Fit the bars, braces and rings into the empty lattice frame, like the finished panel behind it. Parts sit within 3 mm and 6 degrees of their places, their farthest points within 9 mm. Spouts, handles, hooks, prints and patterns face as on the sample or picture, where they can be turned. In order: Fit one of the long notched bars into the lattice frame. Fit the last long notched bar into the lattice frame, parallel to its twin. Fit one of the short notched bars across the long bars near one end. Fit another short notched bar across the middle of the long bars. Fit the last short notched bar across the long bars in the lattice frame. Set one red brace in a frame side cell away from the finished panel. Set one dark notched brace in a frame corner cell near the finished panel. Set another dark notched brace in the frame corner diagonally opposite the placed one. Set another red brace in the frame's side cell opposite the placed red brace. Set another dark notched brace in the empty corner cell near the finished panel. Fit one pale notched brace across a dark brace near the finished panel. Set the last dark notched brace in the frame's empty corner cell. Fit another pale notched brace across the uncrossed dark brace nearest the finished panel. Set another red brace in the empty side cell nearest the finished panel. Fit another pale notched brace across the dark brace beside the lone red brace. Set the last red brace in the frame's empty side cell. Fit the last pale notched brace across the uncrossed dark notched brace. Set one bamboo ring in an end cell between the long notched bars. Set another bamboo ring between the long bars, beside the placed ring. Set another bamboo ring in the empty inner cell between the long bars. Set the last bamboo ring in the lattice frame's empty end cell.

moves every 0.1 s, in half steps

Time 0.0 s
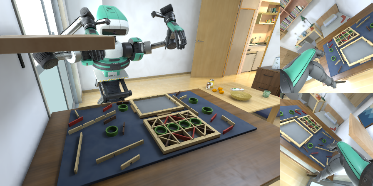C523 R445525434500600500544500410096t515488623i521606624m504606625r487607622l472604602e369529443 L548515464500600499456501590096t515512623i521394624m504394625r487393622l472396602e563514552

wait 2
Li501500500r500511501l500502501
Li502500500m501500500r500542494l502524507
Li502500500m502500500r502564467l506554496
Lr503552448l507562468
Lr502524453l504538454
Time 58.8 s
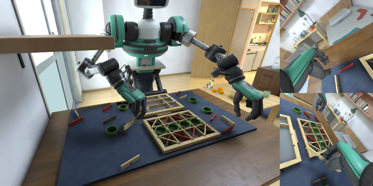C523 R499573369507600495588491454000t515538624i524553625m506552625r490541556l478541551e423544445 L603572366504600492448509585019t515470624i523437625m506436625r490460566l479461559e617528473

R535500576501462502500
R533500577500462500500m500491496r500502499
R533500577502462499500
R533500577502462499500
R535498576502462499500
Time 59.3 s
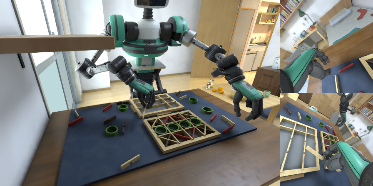C523 R508573390508600497599492487000t516538624i524553625m507552626r490543555l478542551e421545447 L603572366504600492448509585019t515470624i523437625m506436625r490460566l479461559e617528473

R535500576503462500500
R535500576501462502500
R533500577500462500500
R533508577502462499500
R534516574502464499500
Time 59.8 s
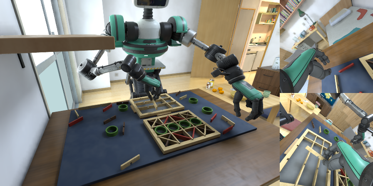C523 R516574408508600501598492519000t516538624i524553625m508552626r490543555l478542551e424547448 L603572366504600492448509585019t515470624i523437625m506436625r490460566l479461559e617528473

R528520558500472500500
R517520541500480500500
R507514520
R502504506
hold
hold
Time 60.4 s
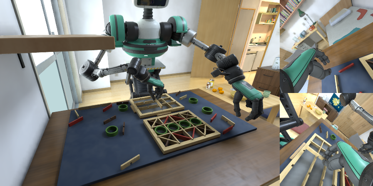C523 R520578418507600502594492534000t516538624i524553625m508552626r490543555l478542551e426549448 L603572366504600492448509585019t515470624i523437625m506436625r490460566l479461559e617528473

R501504502497492497500
R500508503495488494500i498491497m498490495
R500508503496492495500
hold
hold
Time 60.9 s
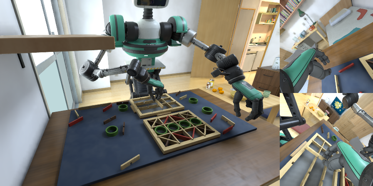C523 R520580418510599500591491539000t516538624i524553625m507552626r490543555l478542551e426549449 L603572366504600492448509585019t515470624i523437625m506436625r490460566l479461559e617528473

hold
R500500500503498500500
R500500500504498499500
R500502500503498500500
R500506500
R500508500
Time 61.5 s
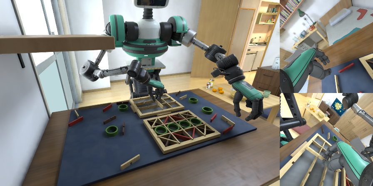C523 R520580418510599502591490540000t516538624i524553625m507552626r490543555l478542551e427549449 L603572366504600492448509585019t515470624i523437625m506436625r490460566l479461559e617528473

R500508500
R500508500
R500508500
R498508501
R498510501
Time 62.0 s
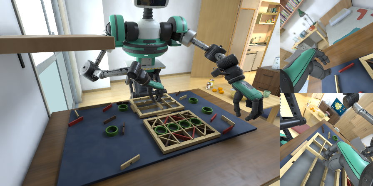C523 R521582418510599502591490540000t516538624i524553625m507552625r490543555l478542551e427550449 L603572366504600492448509585019t515470624i523437625m506436625r490460566l479461559e617528473

hold
hold
R501514502t502522491i497489496m498488494
R501520502t503530486i496485493m498485491
R501522502t504531485
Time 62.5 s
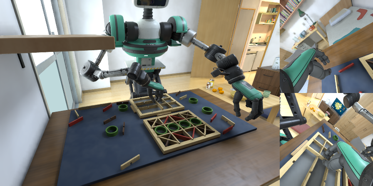C523 R521583418510599502591490540000t516538624i523553626m506552626r490543555l478542551e427550449 L603572367504600492448509585019t515470624i523437625m506436625r490460566l479461559e617528473

R500522500i497484492m499484490
R499522498
R497520500
R496518501
R496516501
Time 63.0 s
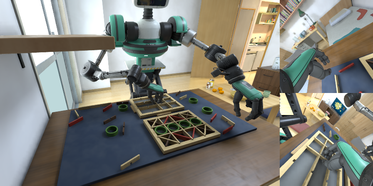C523 R521586418511599502591490540000t517538624i529552625m507551625r490543555l478542551e427550450 L603572367504600492448509585019t515470624i523437625m506436625r490460566l479461559e617528473

hold
hold
R498506501t501516494i495492497m499492496
R500498503t500499500i500499500m500499500
R500496503i501501500m500501500
Rt500499500i501501500m500501500
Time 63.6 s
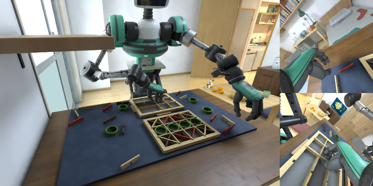C523 R521585418510599502591490540002t517535624i529553626m507552626r490543555l478542551e427550450 L603572366504600492448509585019t515470624i523437625m506436625r490460566l479461559e617528473

Rt500499499i500502499m500502499
Rt500498499i500503499m500503499
Rt499496500i499508500m500507500r500498504l500499503
Ri498506500r500499503
R500498500t499498501i496504501r500498507l501498506
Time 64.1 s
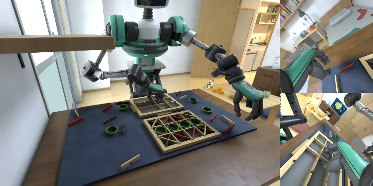C523 R520585418510599502591490540014t516532624i527560625m507559625r490542559l478541553e427550450 L603572366504600492448509585019t515470624i523437625m506436625r490460566l479461559e617528473

R500488500t499501500r500499504l500499504
R500474500t499502500i497500500l500500503
R500462500r500500502l500500502
R500456500r500500502
R500468500r500500502
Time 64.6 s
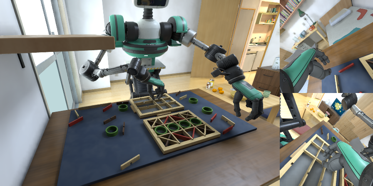C523 R521577418510599502591490540012t515533624i524561625m507560625r490541564l478540558e427549448 L603572366504600492448509585019t515470624i523437625m506436625r490460566l479461559e617528473

Rr500500502l501500501
Rr500500502
hold
Rl500499501
Re516520515
Re534538529
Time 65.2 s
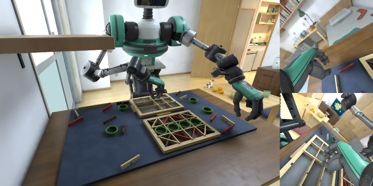C523 R521577418510599502591490540012t515533624i524561625m507560625r490541566l479539560e428550449 L603572366504600492448509585019t515470624i523437625m506436625r490460566l479461559e617528473

Re542544535
R500498500e545540535
Re541532531
hold
hold
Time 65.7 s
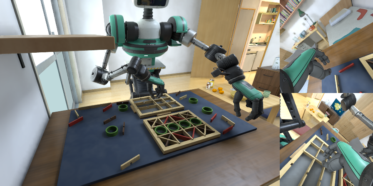C523 R521576418510599502591490540012t515533624i524561625m507560625r490541566l478539560e437559456 L603572366504600492448509585019t515470624i523437625m506436625r490460566l479461559e617528473

R500500500
hold
hold
R489496499500508500500t500497500i500503500m500504500
R473492500500516500500
R456494499500526500500
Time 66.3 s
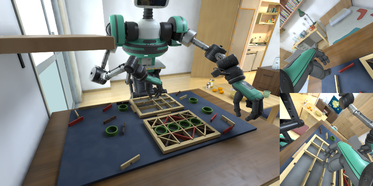C523 R518576418510599502593490535017t515531624i524563625m507563625r490541566l478539560e435559458 L603572366504600492448509585019t515470624i523437625m506436625r490460566l479461559e617528473

R442498498500532500500
R436500497500536500500e450498558
R436500497500536500500e454496559
R436500497501536502500e457494560
R435500496500538503500
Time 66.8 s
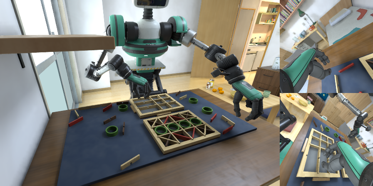C523 R500575417510599498599490500019t515530624i524564625m507564625r490541566l478539560e422558473 L603572366504600492448509585019t515470624i523437625m506436625r490460566l479461559e617528473

R436500497500538503500
R436500497501536502500
R436500497501536502500
R436500497501536502500
R436500497500536500500e496494565
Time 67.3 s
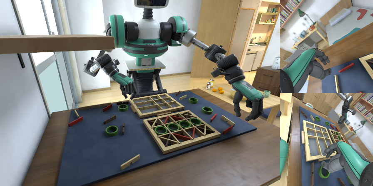C523 R483575416509600495594490467019t515530624i524564625m507564625r490541566l478539560e414554490 L603572366504600492448509585019t515470624i523437625m506436625r490460566l479461559e617528473

R438500496500536500500e503496564
R438500496501536502500e506494558
R438498496500536503500e509494556
R436500497501538502500
R436500497501538502500
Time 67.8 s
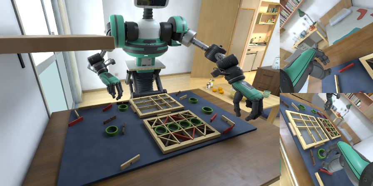C523 R466575415507600493577490437019t515530624i524564625m507564625r490541566l478539560e416553506 L603572366504600492448509585019t515470624i523437625m506436625r490460566l479461559e617528473

R436500497501536502500
R438500499501536502500
R438500496501536502500
R438500496500536500500
R437504495500536500500
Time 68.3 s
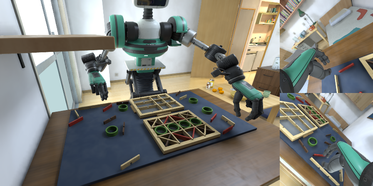C523 R449575414505600492552491415019t515530624i524564625m507564625r490541566l478539560e421552516 L603572366504600492448509585019t515470624i523437625m506436625r490460566l479461559e617528473

R439508498501536502500
R451514498501530502500
R466518498501520502500
R483512499498510501500
hold
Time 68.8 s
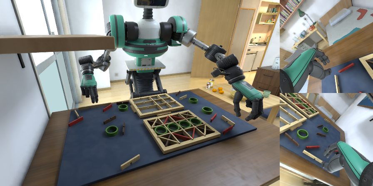C523 R439578413503600492534491406019t515530624i524564625m507564625r490541566l478539560e425553520 L603572366504600492448509585019t515470624i523437625m506436625r490460566l479461559e617528473

hold
hold
R502512499501500502500
R502522499
R502526499
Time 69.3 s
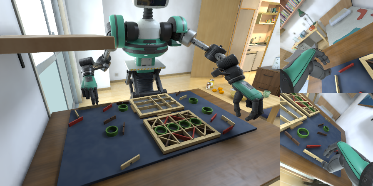C523 R439581413502600492534492406019t515530624i524564625m507564625r490541566l478539560e426553521 L603572366504600492448509585019t515470624i523437625m506436625r490460566l479461559e617528473

R500524500e511504504
R500520500e511504504
R500516500t500502500i500498500m500497500e507502502
R500510500t500504500i500496500m500494500
Ri500496500
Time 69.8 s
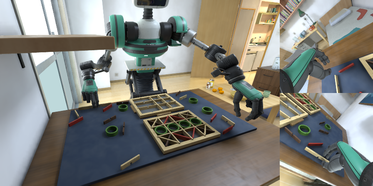C523 R439586413502600492534492406013t515533624i524561625m507560626r490541566l478539560e428554521 L603572366504600492448509585019t515470624i523437625m506436625r490460566l479461559e617528473

Rt500504500i500496500m500494499
R500500500t500503500i500496500m500494499
Rt500503500i500496500m500495500
Rt500503500i500495500m499496500
Rt500502500i500495500m499498500
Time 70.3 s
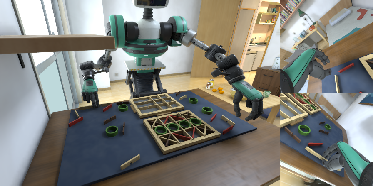C523 R439586413502600492534492406003t515536624i524555625m506554626r490541566l478539560e428554521 L603572366504600492448509585019t515470624i523437625m506436625r490460566l479461559e617528473

Rt500499500i500495500m499500500
R498498501t501505499i499499499m500497499
R498492501t501513496i498496498m500494497r500500498l501501498
R500482500t502520492i498494496m500491495r500500497
R500468500t502519492i498492496m499491495l501500497
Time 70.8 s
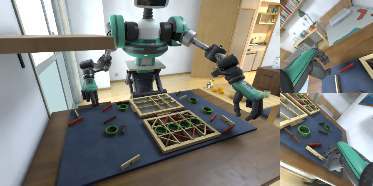C523 R439584413502600492534492406000t515538624i523554625m507553625r490541564l479540558e427553521 L603572366504600492448509585019t515470624i523437625m506436625r490460566l479461559e617528473

R503460500500498500500t502519493i498491496m499490495r500500497l501500497
R511462501500492500500r500500497
R521464500500486500500r500500497l500500498
R534472499500476500500r500500497l500500498
R547480499502466499500
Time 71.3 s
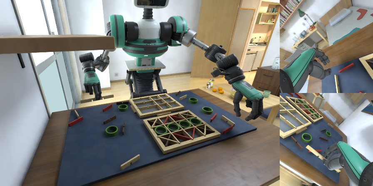C523 R445574413503600492547492412000t515539624i523554625m507553625r490540560l479540554e422553517 L603572366504600492448509585019t515470624i523437625m506436625r490460566l479461559e617528473

R552490502502462499500r500501497l500501498
R552496499500464500500
R552500499500464500500
R554500501499462498500t501518493r499501498l500501499
R554500501500462497500
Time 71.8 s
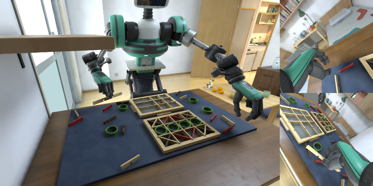C523 R459574413505600494574492433000t515539624i523554625m507553625r490542557l478541552e415552508 L603572366504600492448509585019t515470624i523437625m506436625r490460566l479461559e617528473

R554500501502464499500e485504452
R552498499500464500500
R552498499500462500500
R552498499499462498500
R554500501500464497500
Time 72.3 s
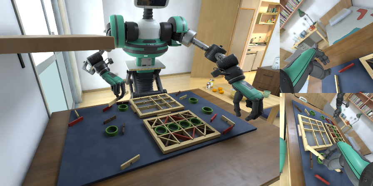C523 R474574413507600496592492462000t515539624i523554625m507553625r490542556l478541552e411552494 L603572366504600492448509585019t515470624i523437625m506436625r490460566l479461559e617528473

R554500501502464499500
R552500499500464500500
R552498499499464498500
R552498499499464498500
R551498500500462500500
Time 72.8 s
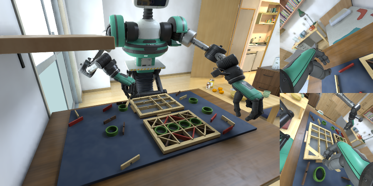C523 R486574413507600498599493492000t515539624i523554625m507553625r490542556l478541552e412552477 L603572366504600492448509585019t515470624i523437625m506436625r490460566l479461559e617528473

R552498499500462500500
R554500501502464499500
R554500501502464499500e546512446
R554506501500464497500
R552514499499464498500
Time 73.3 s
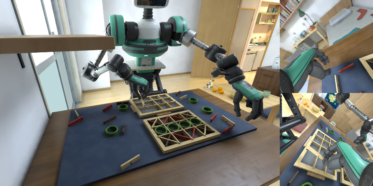C523 R502575413507600502595492529000t515539624i523554625m507553625r490542556l478541552e422554461 L603572366504600492448509585019t515470624i523437625m506436625r490460566l479461559e617528473

R541520498500472500500i499492497m498489494r500501499l500501499
R528518499500482500500
R514512501500490500500
hold
Rm500490495
hold
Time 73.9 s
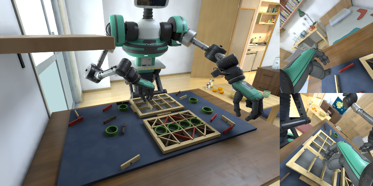C523 R507578413506600503591493541000t515539624i524554625m505553625r490543555l478542551e428555456 L603572366504600492448509585019t515470624i523437625m506436625r490460566l479461559e617528473

R498500501499500498500
R500502503496498498500
R498506504493496498500
R498508504
R498508501
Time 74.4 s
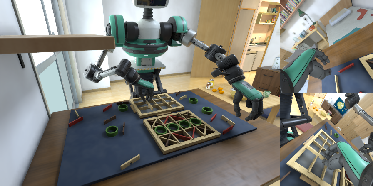C523 R507579413508600500590493543000t515539624i524554625m505553625r490543555l478542551e427555457 L603572366504600492448509585019t515470624i523437625m506436625r490460566l479461559e617528473

R500508500
R500510500
R500510500
R500510500
R498510501
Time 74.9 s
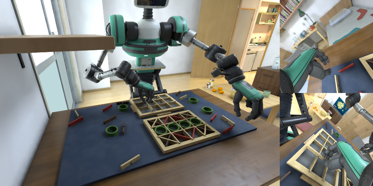C523 R507582413508600500590493543000t515539624i524554625m505553625r490543555l478542551e427555458 L603572366504600492448509585019t515470624i523437625m506436625r490460566l479461559e617528473

R498512501
hold
R500508500
Rt500517493
hold
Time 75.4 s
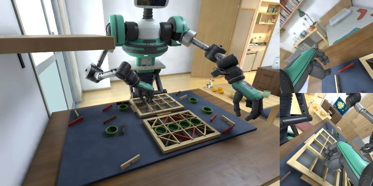C523 R507582413508600499590493543000t515539624i524554625m505553625r490543555l478542551e427555458 L603572367504600492448509585019t515470624i523437625m506436625r490460566l479461559e617528473

Rt501521491i498490496m500488494
R500512500t502529486i497486494m500484491r500501500
R501518502t502530485i496485494
R500522500
R498526501
R497524500
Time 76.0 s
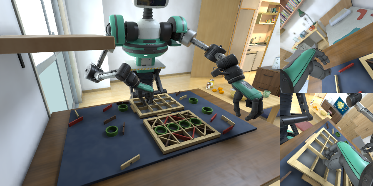C523 R507585414508600499590493543000t514540623i522554625m505552625r490543556l478542551e427556458 L603572367504600492448509585019t515470624i523437625m506436625r490460566l479461559e617528473

R499526498
R499522498i498484493
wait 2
Rt504530485
hold
R496518501501498502500
R496522501
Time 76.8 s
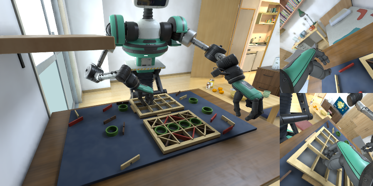C523 R507586413508600499590493543000t516540623i528554626m505552625r490543556l478542551e427556459 L603572367504600491448509585019t515470624i523437625m506436625r490460566l479461559e617528473

R496526501
R494530500
hold
hold
R497512503t502523489i493488494m500488493
R501496504t501508497i497496499m500496498
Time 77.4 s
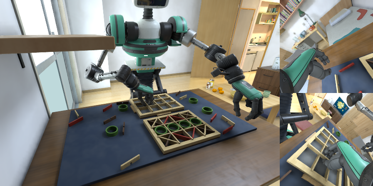C523 R507586413508600499590493543000t516540623i528554626m505553625r490543556l478542551e427556459 L603572367504600492448509585019t515470624i523437625m506436625r490460566l479461559e617528473

R503494503t500499500i501500500m500501500
R503494503t500499500i502501500
Rt500499500i501501500m500502500
Rt500499500i500502500m500502500
Rt500497500i500506500m500506500r500499501l500499501
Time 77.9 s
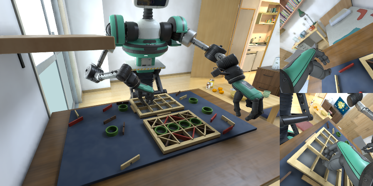C523 R507585414507600500590493543005t516536624i528556626m505555626r490543556l478542551e427556458 L603571366504600492448509585019t515470624i523437625m506436625r490460566l479461559e617528473

Rt500495500i498505499m501505500r500499502l501497503
Ri498503499r500498506l501497504
R500492500t500499501i497501500r500499504l500499504
R498472501i497500500r500499506l500500503
R501462502t500501500r500499505
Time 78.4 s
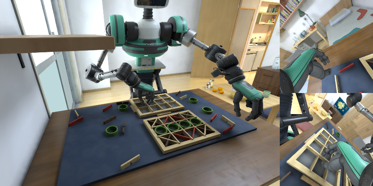C523 R507582414508600500590493543013t515532625i525561625m506560626r490541561l478540555e427555458 L603572366504600492448509585019t515470624i523437625m506436625r490460566l479461559e617528473

R514474507r500499505l501500502
R521492508502500499500r500500502
R512504505r500500501l500500502
R503510500l500500502
R497512500
